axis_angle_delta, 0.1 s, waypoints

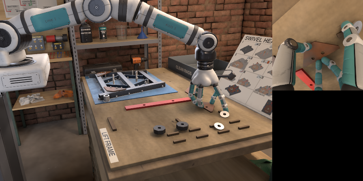R 760 -237 25, 4 0 -100, -100 -7 -4, 35, tips 0 -37 144, 91 -30 144, 9 18 143, -8 17 143, -96 -31 142. Base. Camera 258 -982 394, 26 91 -33, 96 -29 -4

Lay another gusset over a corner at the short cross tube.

position: -0.1 0.3 3.1; rotation: -0.01 0.09 1.00 0.6; gripper: 2.0; thumb: 0.0 2.3 -1.0; index: -0.1 0.0 0.1; middle: -0.8 -1.6 -1.0; ring: 0.8 -1.7 -1.1; little: 0.4 0.1 0.2
base: 0.0 0.0 0.0
